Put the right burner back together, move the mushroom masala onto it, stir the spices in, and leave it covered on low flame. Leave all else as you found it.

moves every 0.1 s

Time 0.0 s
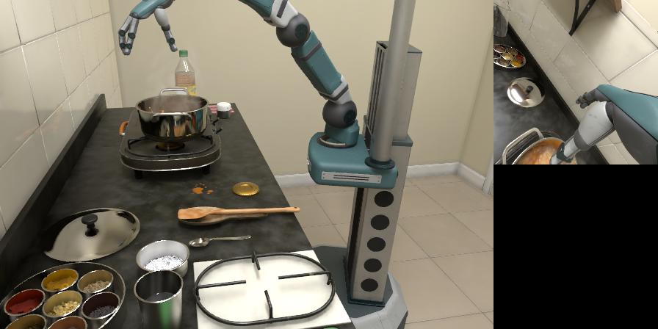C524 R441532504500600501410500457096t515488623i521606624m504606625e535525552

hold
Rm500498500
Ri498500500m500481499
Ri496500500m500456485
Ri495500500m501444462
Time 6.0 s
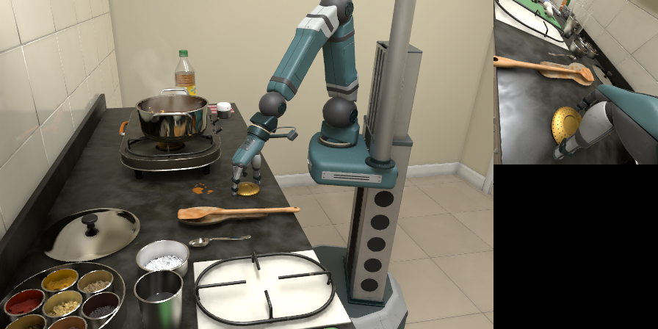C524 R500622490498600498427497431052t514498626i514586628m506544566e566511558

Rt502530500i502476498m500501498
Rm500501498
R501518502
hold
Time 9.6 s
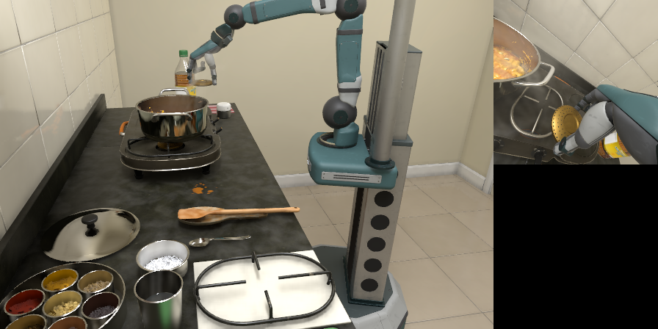C524 R461571590498600500402498518048t516503626i515587627m506545562e580509573

R464520541500507500500
R463521538500506501500
R462523535501505501500
R460524532501504501500
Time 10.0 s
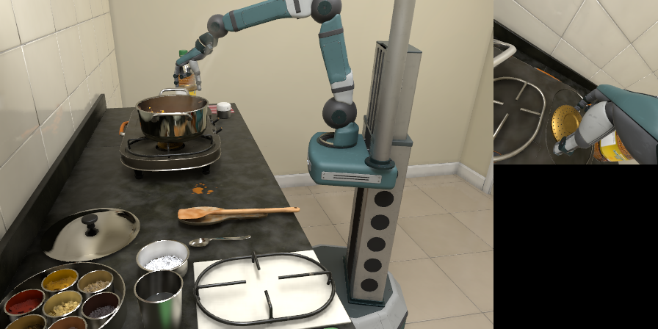C524 R446579605498600501403498526048t517503626i515587627m506545562e563511577

R460525529500503501500t500526499
R460526528500503501500
R464523526500503501500
R470519521
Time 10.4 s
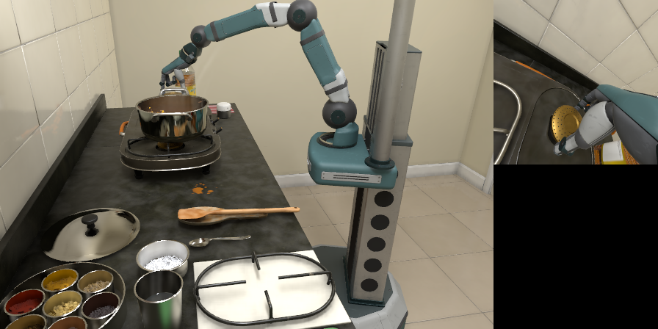C524 R433588614498600501404498529048t516503626i515587627m506545562e545517584

R481512514
R492506507
R498501502500500501500
R500500500
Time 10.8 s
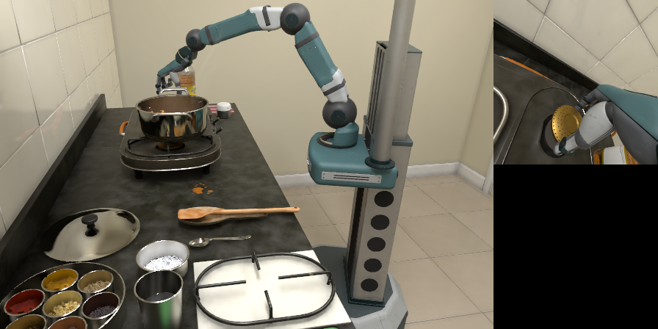C524 R428591618497600501405497530048t516503626i515587627m506545562e540520586

hold
R500500500500500500500
R501502501
R501512504500501500500
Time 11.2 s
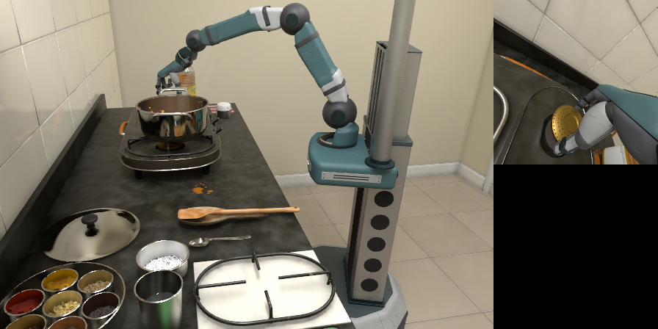C524 R428592618497600501405497530048t516503626i515587627m506545562e540520586

R500521506
R500522506500501500500
R500517503
R500512501
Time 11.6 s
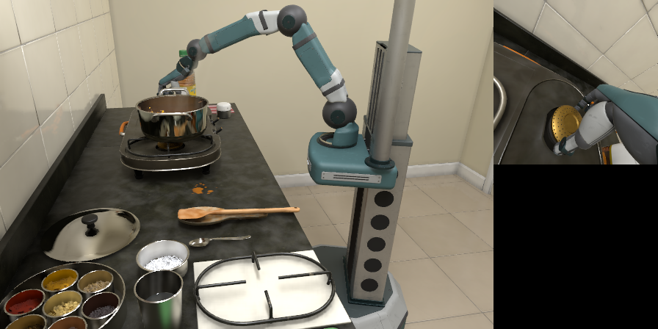C524 R428600620497600501405497532048t516503626i515587627m506545562e538522587

R500510500
R500506501
R501502500
R501500500t500526500i502474498
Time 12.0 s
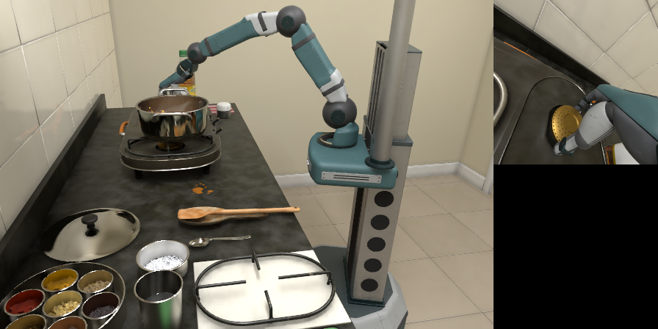C524 R428602620497600501405497532048t516503626i515587627m506545562e537522587

hold
hold
Rt500513501i501487500
Rt501500500i499500500
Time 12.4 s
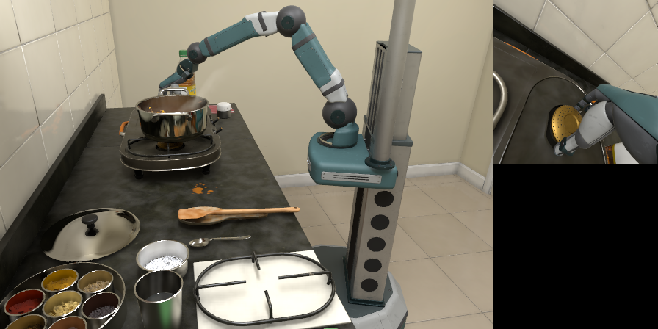C524 R428602620497600501405497532049t515502626i516587627m506545562e537522587

Rt501498500i500502500
Rt501496500i500504501
Rt500493499i500509499m500499503
Rt499491498i500511498m500499506
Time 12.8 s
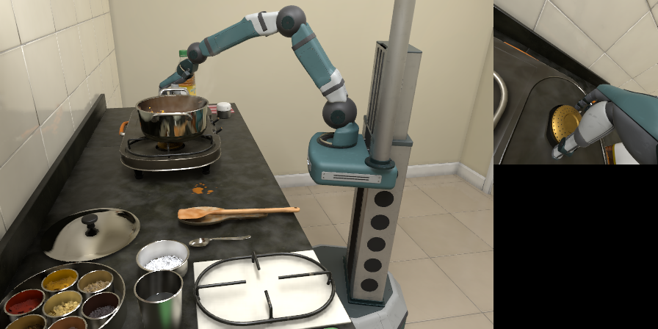C524 R428602620497600501405497532058t516497626i515594627m506544564e537522587

Ri500510498m500500507
Rm500500506
Ri500503499m500500506
Rt500499500i500502500
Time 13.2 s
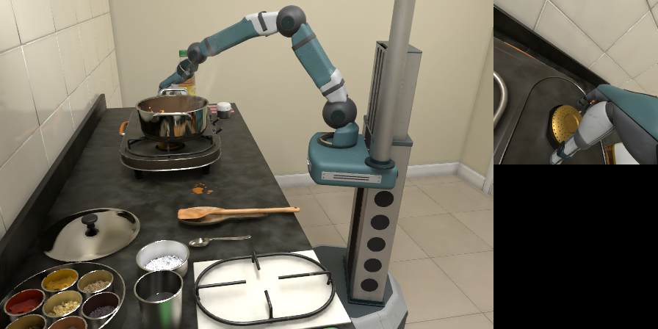C524 R428602620497600501405497532067t515491624i515602625m506544572e537522587

Rt500499500
hold
Rm500500501
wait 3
R500499500
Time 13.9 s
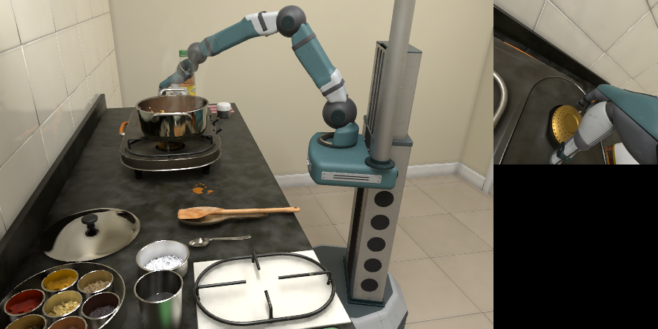C524 R428602620497600501405497532068t515490624i515602625m506544574e537522587

R500496500e499496500
R500491500e499491500
R500485500e499485500
R500481500e499481500
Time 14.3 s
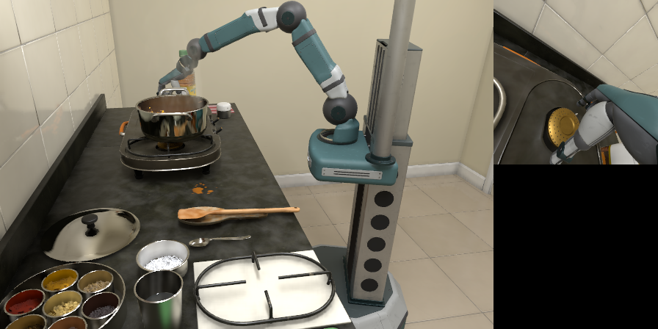C524 R428599620497600501405497532068t515490624i515602625m506544574e537519587

R500476500e500478500
R500473500e501477500
R500473500e501477500
R500476500e500478500
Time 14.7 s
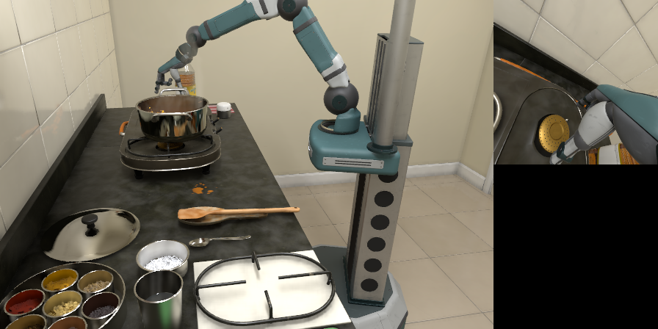C524 R428587620497600501405497532068t515490624i515602625m506544574e538510587

R500478500e500479500
R500480500e499479500
R500479500e499478500
R500478500e499478500
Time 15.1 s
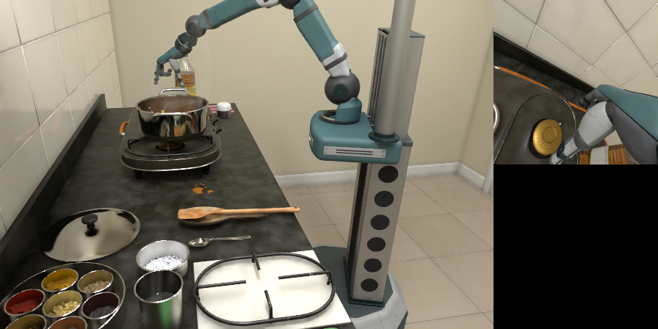C524 R428578620497600501405497532068t515490624i515602625m506544574e538501587

R500478500e500478500
R500478500e500478500
R500479500e499478500
R500478500e500478500
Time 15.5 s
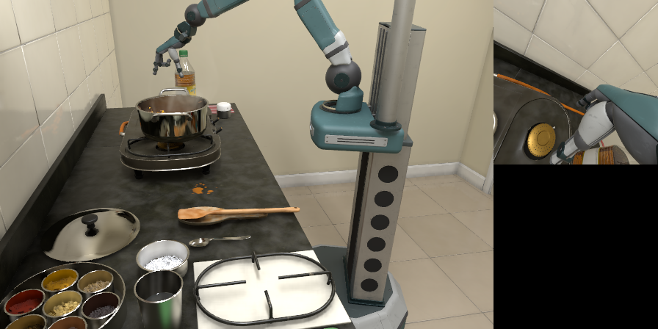C524 R428569620497600501405497532068t515490624i515602625m506544574e538492587

R500479500e500479500
R500479500e500479500
R500479500e499479500
R500479500e500478500
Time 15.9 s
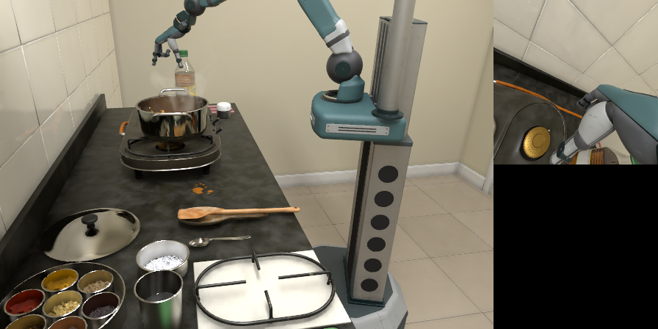C524 R428560620497600501405497532068t515490624i515602625m506544574e538483587

R500479500e499478500
R500478500e500478500
R500478500e500478500
R500478500e500478500
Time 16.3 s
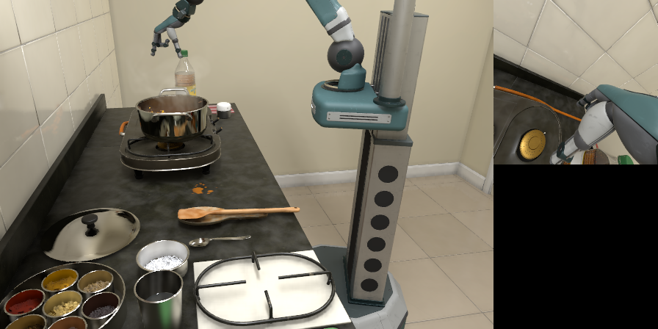C524 R428551620497600501405497532068t515490624i515602625m506544574e538474587

R500478500e500478500
R500479500e500478500
R500481500e499479501
R501486500e498481501
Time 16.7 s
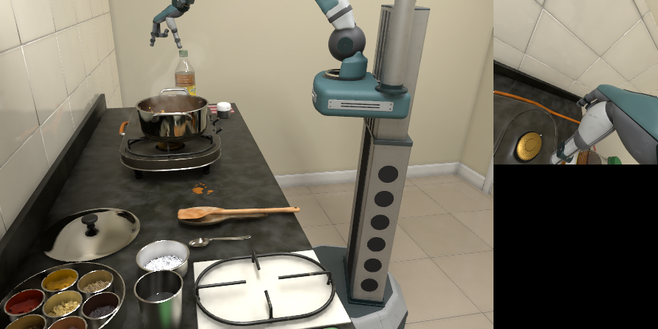C524 R428544620497600501405497532068t515490624i515602625m506544574e538465587

R501491500e499488501
hold
hold
hold
hold
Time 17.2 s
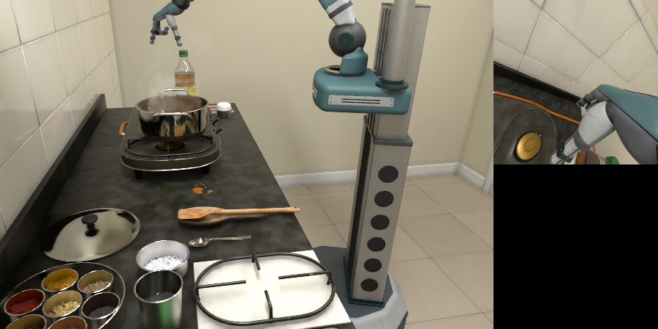C524 R428542620497600501405497532068t515490624i515602625m506544574e537462587

hold
B500500502
B500500506
R500500500 B500500512
B501500519
